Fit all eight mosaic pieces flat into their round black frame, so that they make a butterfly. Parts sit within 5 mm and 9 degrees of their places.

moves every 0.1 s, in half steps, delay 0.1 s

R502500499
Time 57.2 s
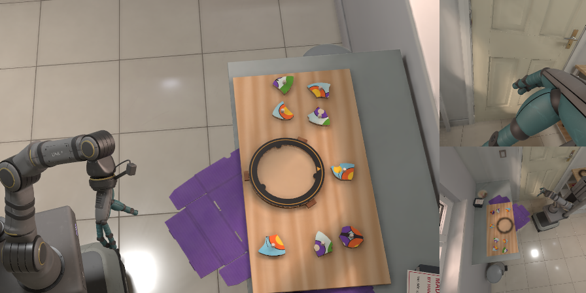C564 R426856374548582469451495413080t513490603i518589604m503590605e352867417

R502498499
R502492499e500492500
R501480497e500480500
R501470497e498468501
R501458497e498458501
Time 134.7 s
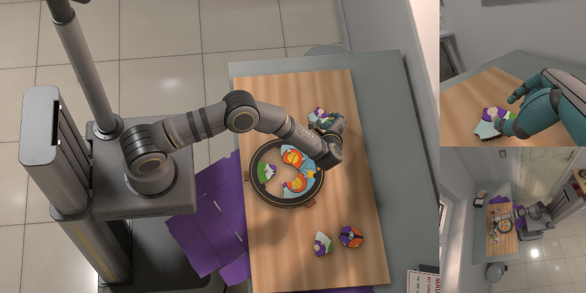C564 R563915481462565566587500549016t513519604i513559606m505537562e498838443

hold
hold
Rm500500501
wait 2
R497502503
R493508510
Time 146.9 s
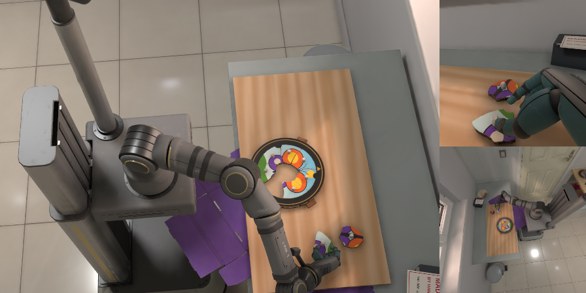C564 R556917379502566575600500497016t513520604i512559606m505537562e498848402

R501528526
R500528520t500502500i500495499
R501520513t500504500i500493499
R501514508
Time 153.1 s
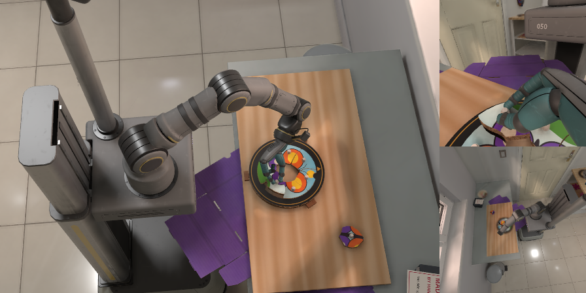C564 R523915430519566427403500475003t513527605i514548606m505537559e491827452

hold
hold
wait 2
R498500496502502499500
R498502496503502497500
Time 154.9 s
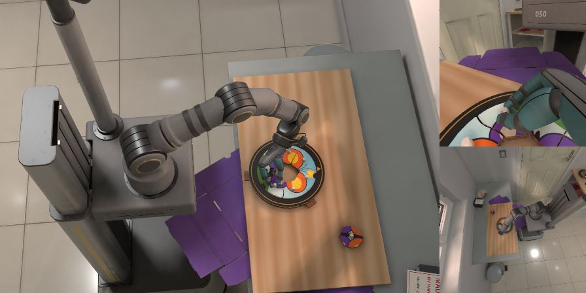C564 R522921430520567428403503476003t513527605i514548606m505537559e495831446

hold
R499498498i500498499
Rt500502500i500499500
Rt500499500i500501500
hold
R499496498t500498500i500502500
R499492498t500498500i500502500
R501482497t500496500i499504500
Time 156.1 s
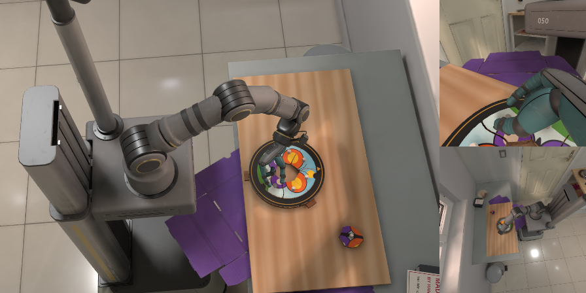C564 R523916429522567429404503472016t513519605i513558606m505537560e494828445

R563478445498458501500t500500499m500500501
R570494437498454501500m500500501
R573500434498452501500
R573502434498450501500m500499501
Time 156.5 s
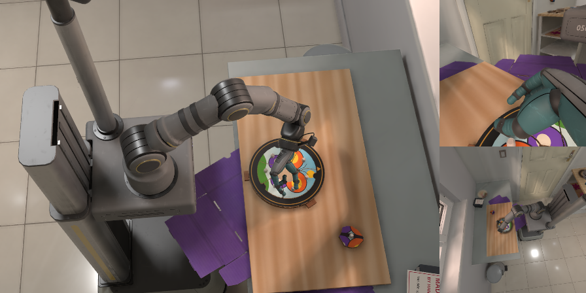C564 R534912420538566436413502450016t513519604i513559606m505537561e493823443

R575502433497450499500
R573502434497450499500
R575502433497452499500
R575502433497452499500
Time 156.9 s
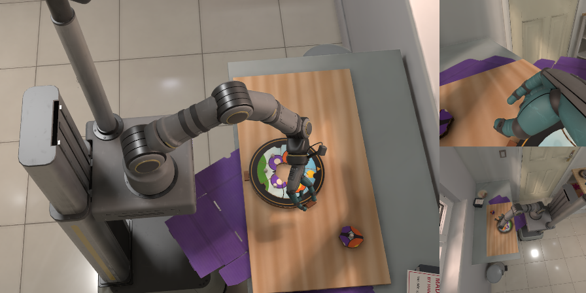C564 R547913409555566448431501428016t513519604i513559606m505536562e493822441

R575502433499450498500
R571504435499452498500
R566506437499454498500
R557512446500462500500
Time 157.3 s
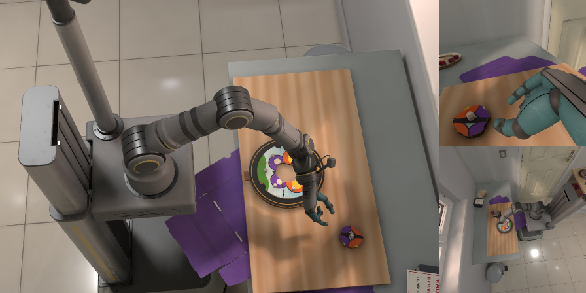C564 R560913399567565465453500412016t513519604i513559606m505536562e494821437

R547514454500468500500
R536514468500478500500
R527510477499486498500
R514506487
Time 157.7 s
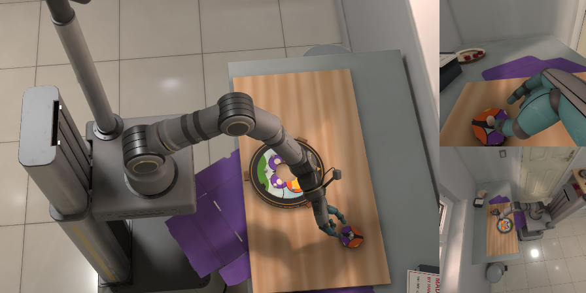C564 R568916392572565477469500405016t513519604i513559606m505536562e495823433

hold
R501500497
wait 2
R505504498
R512510497
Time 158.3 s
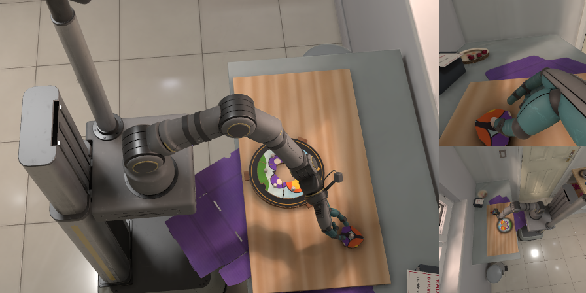C564 R570916391573564478471500404016t513519604i513559606m505536562e496825433

R521520493
R525526493
R525528491
R519526494t500502501i500496500
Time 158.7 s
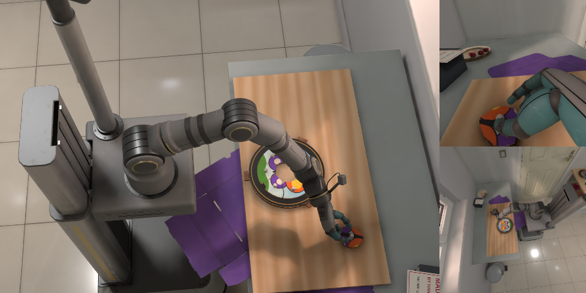C564 R573919390573564478471500404016t513519604i513559606m505536562e497828432

R514520496t500504501i500494500
R508516499t500505500i500494500
Rt500506500i501494500
Rt500506500i501494500
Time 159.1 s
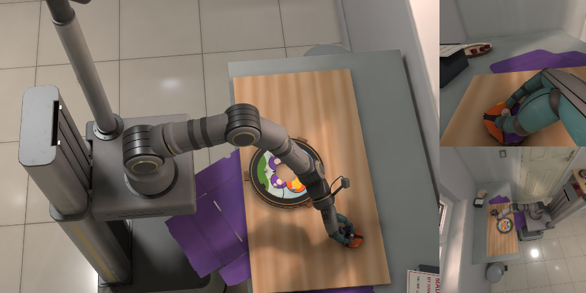C564 R575923390573564478471500404009t513523605i513553606m505536562e499833431

Rt500505500i501494500
Rt499506500i500493500
Rt500502499i500497499
Rt500504498i500496498m500500499
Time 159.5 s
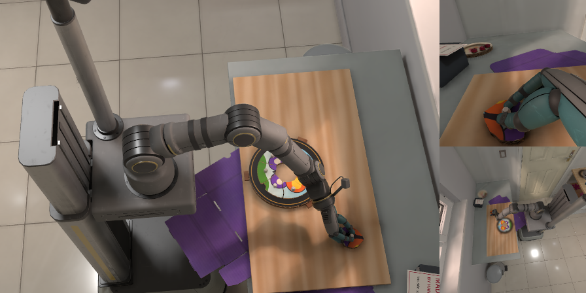C564 R575923390573564478471500404002t513527605i513548607m505536562e499834431

Rm500500498
hold
Rm500500498
hold
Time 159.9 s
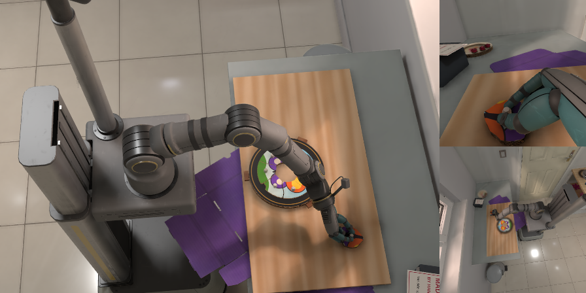C564 R575923390573564478471500404002t513527604i513548606m505536560e499834431

R499492498
R499480498
R495460504500498500500
R488436512500496500500
R470430536500492500500
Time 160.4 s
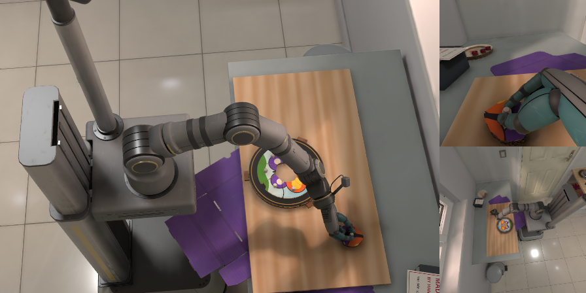C564 R575919390573564478471500404002t513527604i513548606m505536560e498831431

R443448563500490500500
R421474588501488502500e460436551
R410492602501486502500
R407498606501484502500
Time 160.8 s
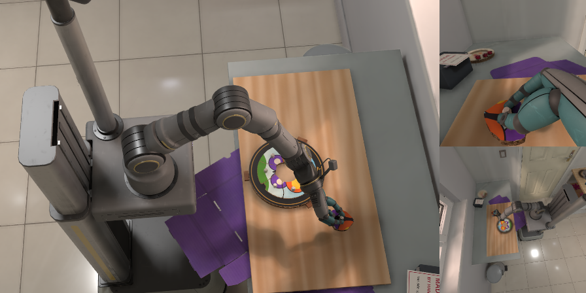C564 R565911401574565483477500403002t513527604i513548606m505536560e493819436

R406500607500486500500
R406500607500486500500
R406500607501486502500
R408500603501486502500
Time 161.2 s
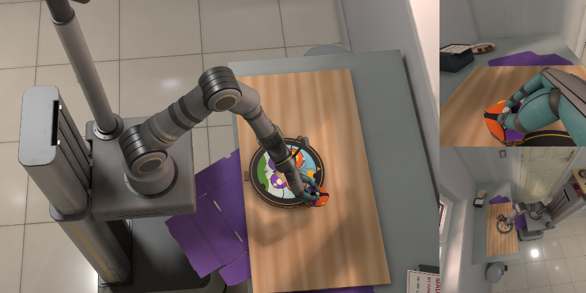C564 R550911419576565489486500401002t513527604i513548606m505536560e486812444

R413502599501486502500
R424510585500488500500
R440524567500490500500
R461534544
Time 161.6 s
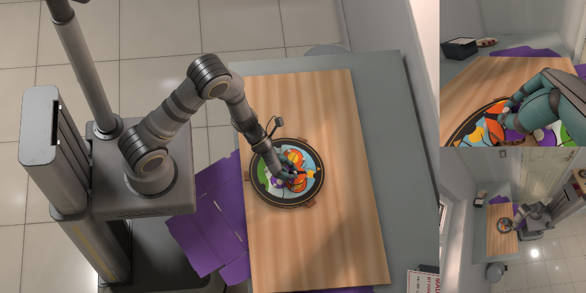C564 R535912435576565496494500400002t513527604i513548606m505536560e480809451

R481534522501496502500
R494526507
R500514500
hold
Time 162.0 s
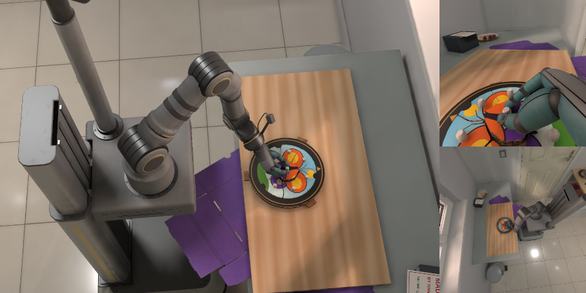C564 R532917440576565497496501400002t513527604i513548606m505536560e480812455

R500500500500500500500
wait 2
R501500497
R501502497498500501500
R504502498497502499500
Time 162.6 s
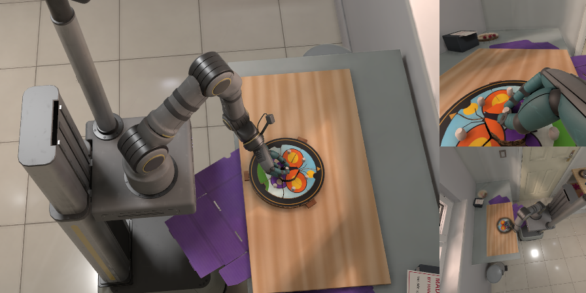C564 R532917440576565497496500400002t513527604i513548606m505536560e481813455

R502504499
R502504499
R500508500
R501510497
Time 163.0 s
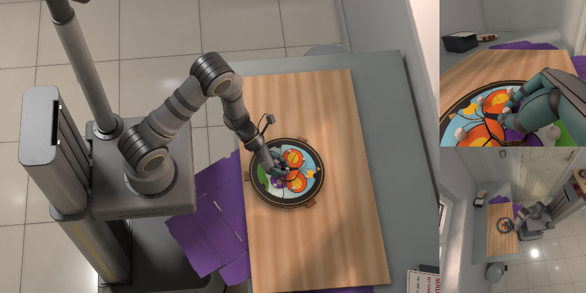C564 R532918440576565496495499400002t513527604i513548606m505536560e481814456

R502512499
R501512497
R499510498500498500500
R499510498
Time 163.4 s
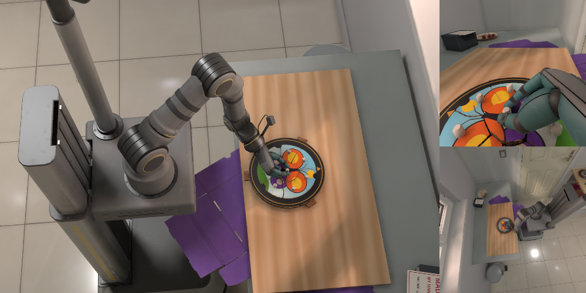C564 R532920440576565496495499400002t513527604i513548606m505536560e482816457

hold
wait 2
Rt500502500m500500499
R501498497t500501500i500499500
Rt500499500i500501500m500500501
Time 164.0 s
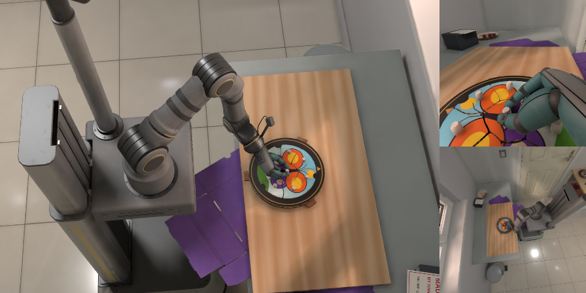C564 R532921440576565496496499400002t513527604i513548606m505536559e482817457

Ri500502500m500500501
R500496500t500498500i500502500
R500492500t500497500i499503500
R500484500t500494500i499507500
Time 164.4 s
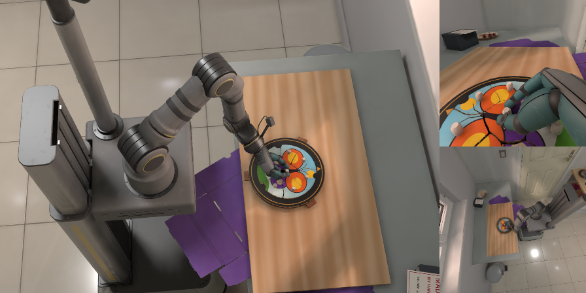C564 R532921439576565496496499400005t513525605i513550606m506536560e482817457

R501472497t500493500i499509500m500500501
R501446497t500496500i500507500m500500502
R501422497t500501500i500501500
R502400499t500497500i500505500
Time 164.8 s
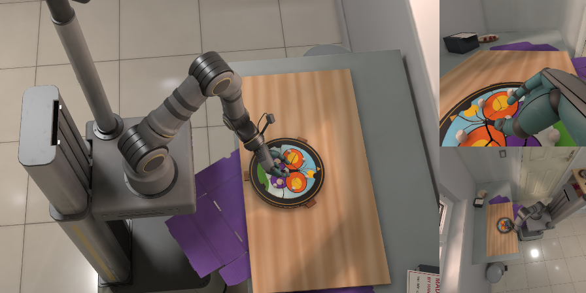C564 R532915440576565497496499400015t512519605i513558606m506536561e481813456

R499392498t500493500i500507500
R499400498
R499416498
R502440499
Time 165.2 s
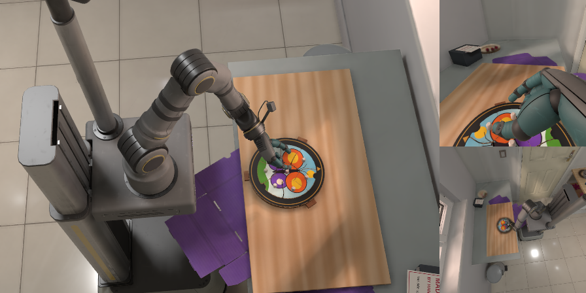C564 R532898439576565497496499400024t512514605i513565606m506536562e471800448

R502460499
R502478499
hold
hold
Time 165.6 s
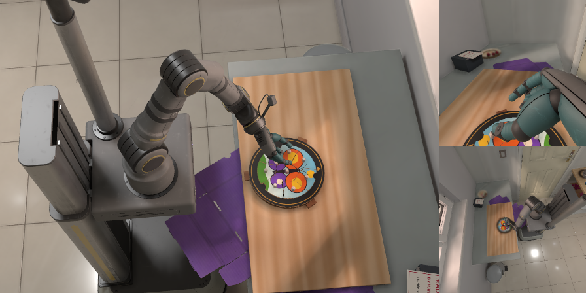C564 R532891440576565497496499400025t512513605i513565606m506536562e466795444

hold
hold
hold
hold
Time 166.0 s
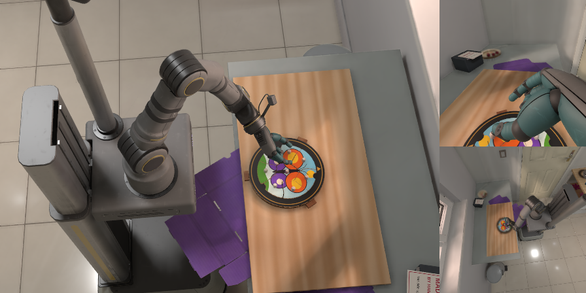C564 R532891440576565496496499400025t512513605i513565606m506536562e466795444

hold
hold
hold
hold
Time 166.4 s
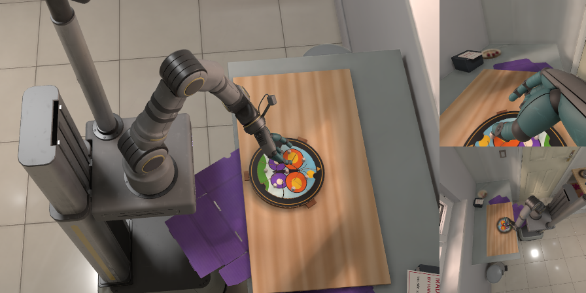C564 R532891440576565496496499400025t512513605i513565606m506536562e466795444

done
